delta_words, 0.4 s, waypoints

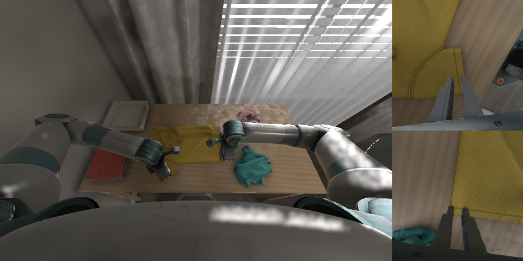R 137 668 261, 0 100 2, -6 -2 100, 16. L -152 662 173, 0 100 0, 55 0 -83, 16. Base. Head 0 57. Camera 1470, 0 84 54, 100 0 0

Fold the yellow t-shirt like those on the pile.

R down 27 near 5 tipnear 1 L right 10 down 33 away 2 tipaway 0 B500500500
